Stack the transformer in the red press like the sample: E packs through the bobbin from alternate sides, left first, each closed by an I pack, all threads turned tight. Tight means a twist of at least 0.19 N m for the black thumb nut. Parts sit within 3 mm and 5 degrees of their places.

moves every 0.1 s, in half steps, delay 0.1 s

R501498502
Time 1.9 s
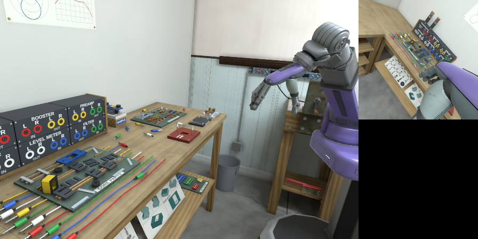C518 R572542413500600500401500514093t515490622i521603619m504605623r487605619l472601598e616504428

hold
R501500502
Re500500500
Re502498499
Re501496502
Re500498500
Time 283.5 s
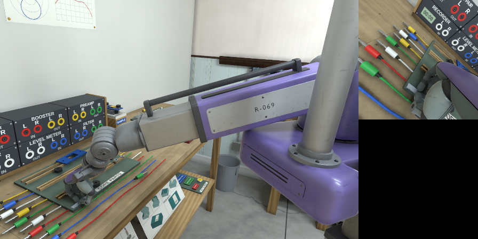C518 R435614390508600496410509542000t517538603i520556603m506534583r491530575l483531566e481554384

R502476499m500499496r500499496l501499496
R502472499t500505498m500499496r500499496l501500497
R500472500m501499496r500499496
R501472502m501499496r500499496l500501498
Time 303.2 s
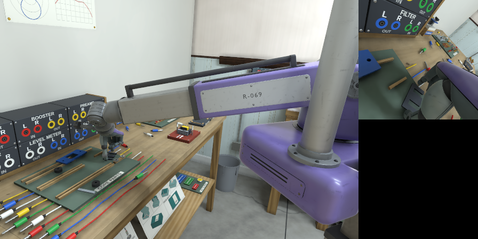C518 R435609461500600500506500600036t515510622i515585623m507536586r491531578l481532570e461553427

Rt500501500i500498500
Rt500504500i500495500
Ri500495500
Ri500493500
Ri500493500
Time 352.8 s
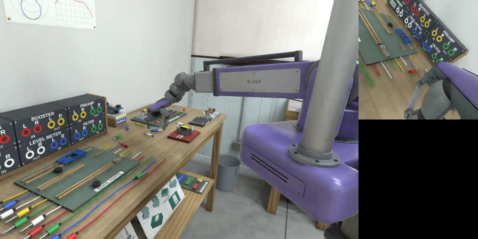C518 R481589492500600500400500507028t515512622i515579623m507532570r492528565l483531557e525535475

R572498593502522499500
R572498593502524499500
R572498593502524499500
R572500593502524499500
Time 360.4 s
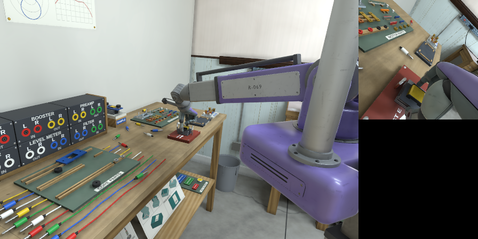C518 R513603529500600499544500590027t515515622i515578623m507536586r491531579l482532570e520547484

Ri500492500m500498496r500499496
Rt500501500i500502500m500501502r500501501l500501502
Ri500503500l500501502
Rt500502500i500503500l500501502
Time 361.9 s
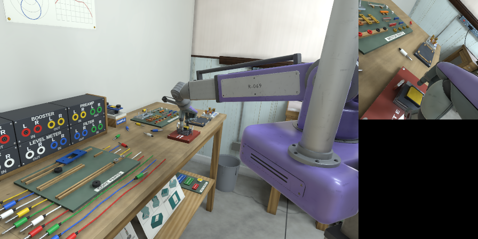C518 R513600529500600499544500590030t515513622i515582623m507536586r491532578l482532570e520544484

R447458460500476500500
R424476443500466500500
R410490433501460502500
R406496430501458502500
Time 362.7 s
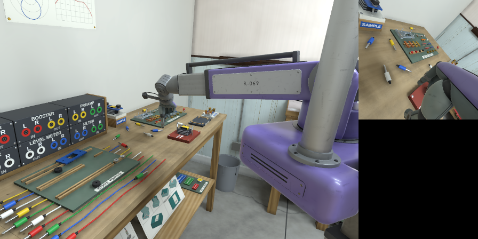C518 R484591509501600500502500600033t515512622i515584623m507536586r491532578l482532570e506537465

R407498432499458503500
R407498432499458503500
R407498432499458503500
R407498432501458502500
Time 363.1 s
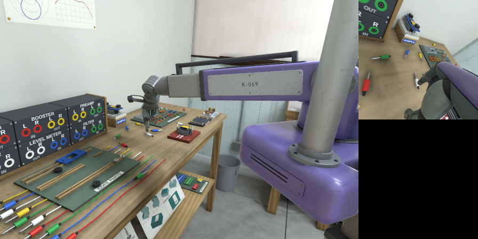C518 R465591496501600500474500597033t515512622i515584623m507536586r491532578l482532570e496537456

R407498432500458500500
R406498430498458501500
R407498432499460503500
R407498432499460503500
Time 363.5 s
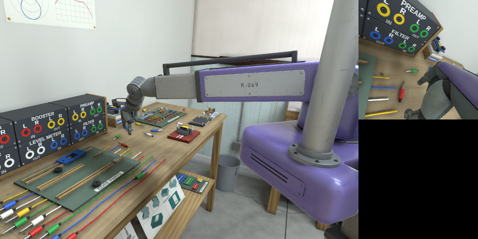C518 R446591483501600500448500585033t515512622i515584623m507536586r491532578l482532570e485537449

R407498432499458503500
R407498432498458501500
R407498432499458503500
R407500432499458503500
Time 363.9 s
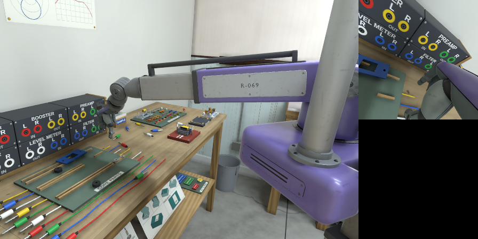C518 R427591470501600500426500568033t515512622i515584623m507536586r491532578l482532570e473537444

R410508435499460503500
R416518439498462501500
R433534450498470501500
R451546465498478501500
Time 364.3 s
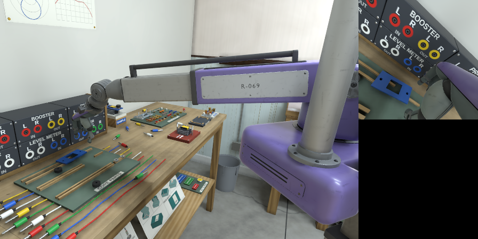C518 R408593457500600500411500545033t515512622i515584623m507536586r491532578l482532570e459539439

R474552480499488503500
R488546491499494503500
R499528498
hold
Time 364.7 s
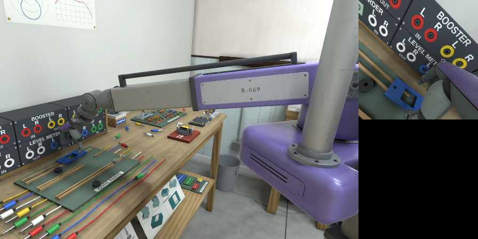C518 R401603452500600500407500535033t515512622i515584623m507536586r491532578l482532570e452547438

R503498501500500500500
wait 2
R502498499
R502500499
R502510499
R500520500
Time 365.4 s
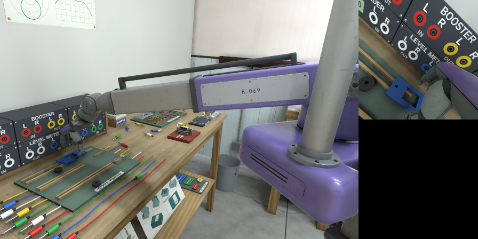C518 R401604452500600500406500535033t515512622i515584623m507536586r491532578l482532570e452548438

R500526500
R500522500500498500500
R502512499
hold
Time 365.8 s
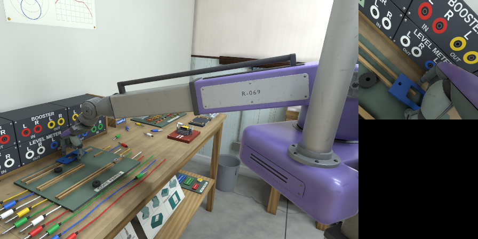C518 R401609452500600500406500535033t515512622i515584623m507536586r491532578l482532570e452553438

hold
Rt500503500i500497500
Rt500505500i500496500
Ri500496500
Ri500495500
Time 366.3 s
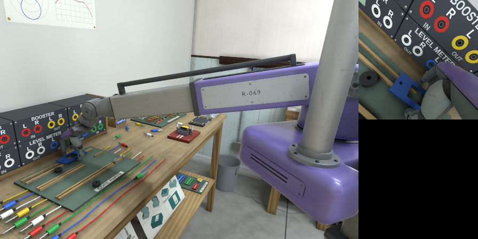C518 R401609452500600500406501534031t515512622i515581623m507536586r491532578l482532570e452553439

Ri500495500
R501500502i500495500
Ri500495500
Ri500497500
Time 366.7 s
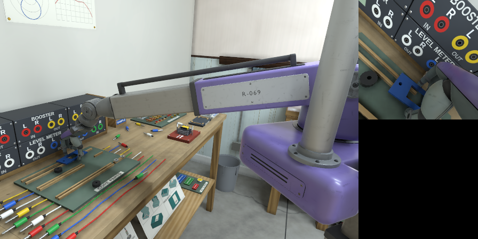C518 R401609452501600500406501534028t515513622i515576623m507536586r491532578l482532570e452553439

Rt501514498i501488499m500499498r500499497l501500498
Rt501523495i502479496m500498496r500499496l501499496
R500490500t502527493i503476495m500498496r500499496l502499496
R500476500t502528493i503475494m500498496r500499496l502499496
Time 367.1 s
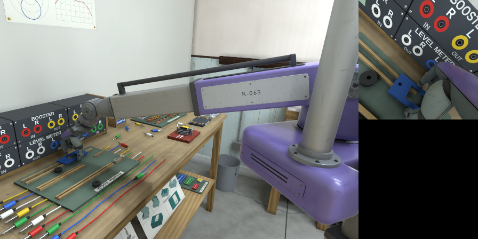C518 R401609452501600500406501534025t515514622i515573623m507535584r491531576l482531567e452553439

R500462500m500498496r500499496l502500496
R503458501m500499496r500499496l501499496
R503468501m500499496r500499496l501499496
Rm500499496r500499496l500500497
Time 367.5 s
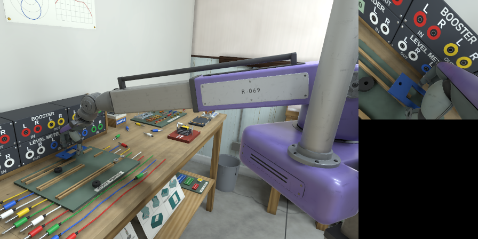C518 R401603452500600500406500534023t515515622i515574623m507533579r492530572l484530562e452548439

R502492499m500499496r500499496
Rt501527493m500499496r500499496l500501498
Rm500500496r500500496
R502494499
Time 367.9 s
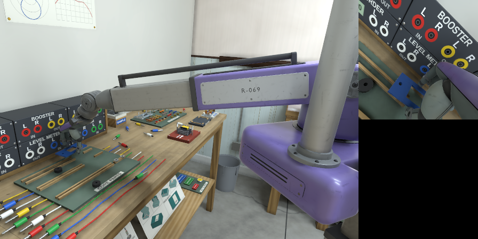C518 R401602452500600500406500534022t515515622i515574623m507532574r492529567l483531558e452546439

R505476502m500500497r500500496l500500499
R514456508500496500500
R539446526500486500500
R565452544500476500500
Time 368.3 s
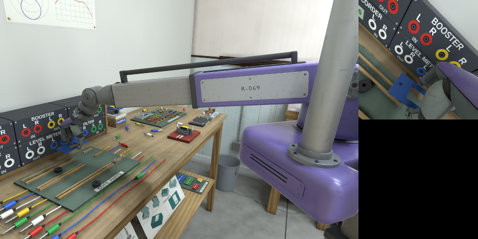C518 R402597453500600500406500533022t514515622i515574623m507532570r492529564l483531556e453543439

R583466559500468500500
R589484563500466500500
R592494565500464500500
R594498566499464498500
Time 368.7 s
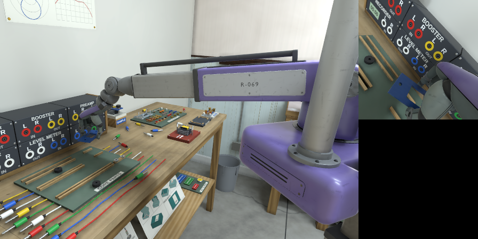C518 R419591464500600500401500512022t514515622i515574623m507532570r492529564l483531556e467537451

R594498566499464498500
R594498566499464498500
R594498566499464498500
R592498566501464497500
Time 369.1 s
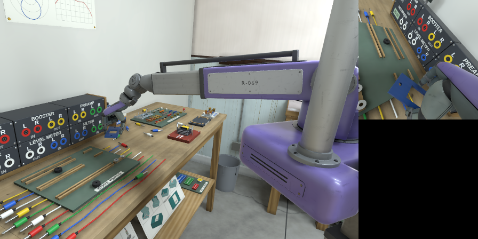C518 R437591477500600500401500487022t514515622i515574623m507532570r492529564l483531556e483537468

R594500566501464497500
R594498566500464500500
R594498566499464498500
R595498568501464497500
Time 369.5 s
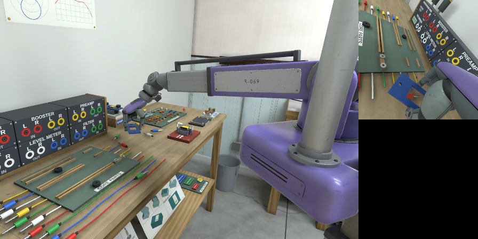C518 R456591489500600500407500464022t514515622i515574623m507532570r492529564l483531556e497537483

R594500566501464497500
R594500566501464497500
R594500566501464497500
R595498568501464497500
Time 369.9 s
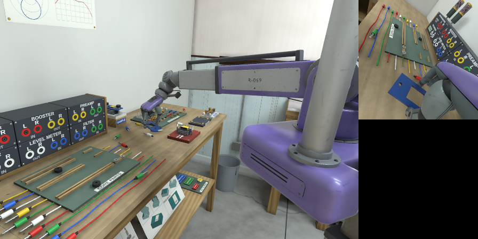C518 R474591502500600501418501442022t514515622i515574623m507532570r492529564l483531556e509537499

R595498568501464497500
R595498568501464496500
R594500566501464496500
R593500564501464497500
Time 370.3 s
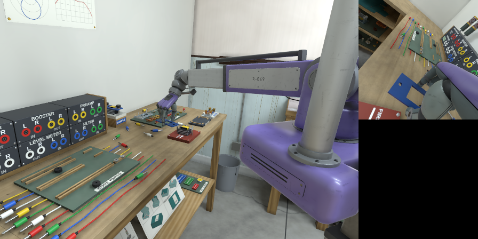C518 R493591514500600501435501424022t514515622i515574623m507532570r492529564l483531556e520537514

R588502561501466497500
R580506556501470497500
R558516543501478497500t503527493m500501500
R537520527501486497500
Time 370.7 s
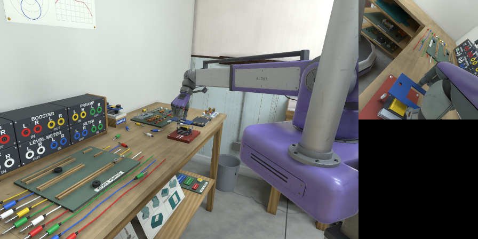C518 R509593526500600502453501412022t514515622i515574623m507532570r492529564l483531556e529538527

R519514512501492497500
hold
hold
hold
R502500499
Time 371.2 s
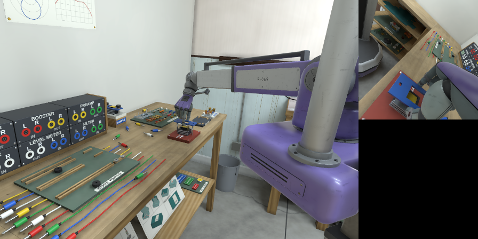C518 R513595528501600502457502410023t514515622i515574623m507533570r492529564l483531556e532540531

R502504499501502497500
R501508497501504497500
R501510497500504500500
R502510499
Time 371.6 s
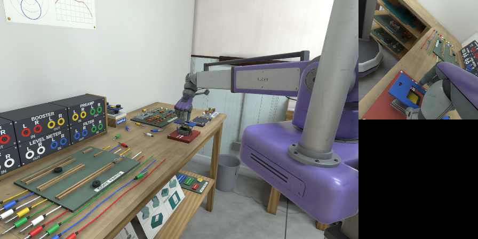C518 R513597528502600503456503410023t514515622i515574623m507533570r492529564l483531556e531541531

R502506499
hold
R502498499
hold
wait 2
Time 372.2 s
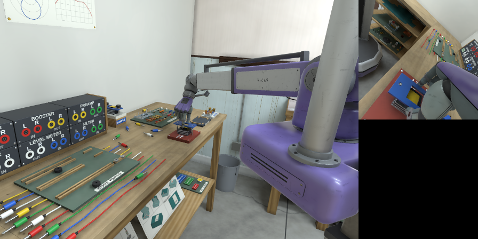C518 R513598528501600502456503410023t514515622i515574623m507533570r492529564l483531556e532543531

R501502497
R502506499
R502510499
R502510499
R501510497
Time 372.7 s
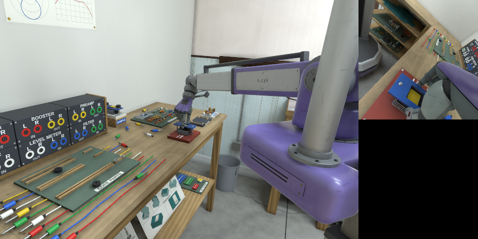C518 R512600528501600502456503410023t514515622i515574623m507533570r492529564l483531556e532544531

R501510497
R504510499
R504508499t503520496i503481497
R502504499t501507499i501493499r500500499
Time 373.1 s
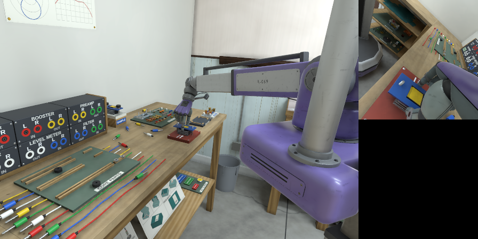C518 R512602528501600502456503410023t514515622i515574623m507533570r492529564l483531556e532546531

Rt500499500i499500500r500500501
Ri499500500r499500500
Rt500499500i500501500r500500499
Rt500499500r500500499
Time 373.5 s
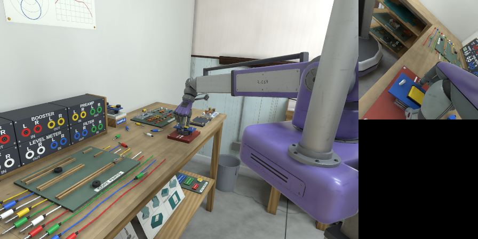C518 R512603528501600502456503410026t514513622i515577623m507533570r492529565l483531556e532547531

Rt500497500i500502500
Rt500494500i500507500m500500505r500500503l500500503
Rt500497500m500502509r500501506l500500505
Rt501500500m500502509l500501510
Rt501502500m499503509l500500506
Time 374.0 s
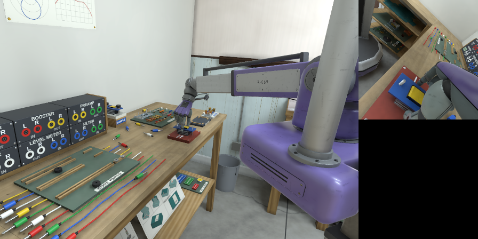C518 R512603528501600502456503410034t514509622i515583623m507534577r492529569l483531560e532547531

Rm499502507r499501503
Rt500501500m500501505r499501503l500500505
hold
Rm500501502r500501503
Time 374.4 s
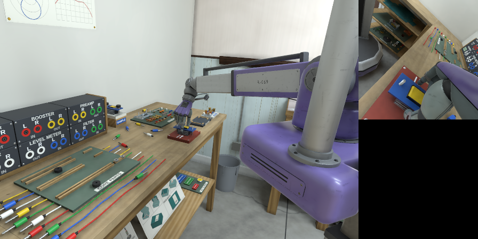C518 R512603528501600502456503410034t515510622i515584623m506536585r491530574l482531567e532547531

Rr500501503l500501502
R502492499
R502478499l500501502
R504470499
R504468499l500501501
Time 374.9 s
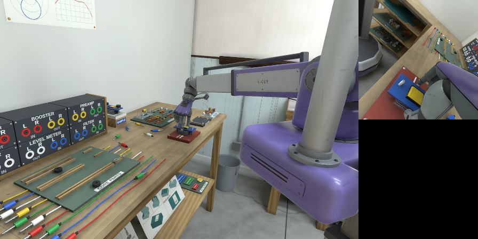C518 R512602528501600502456503410034t515511622i515584623m506537586r491531578l482531570e532546531

R504476499
R502486499
hold
hold
